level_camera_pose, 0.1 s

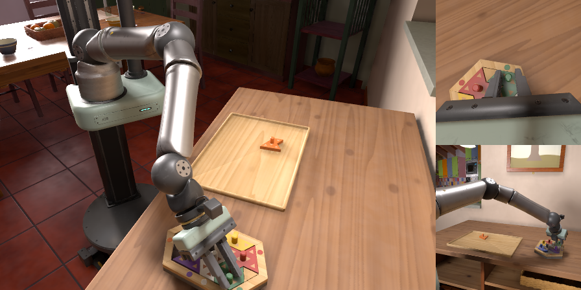R 20 550 356, 48 74 -47, -70 0 -72, 24. Base. Camera 593, 0 57 82, 100 0 0
R505637339548574453430500428024 B500500500

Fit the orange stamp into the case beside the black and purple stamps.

hold
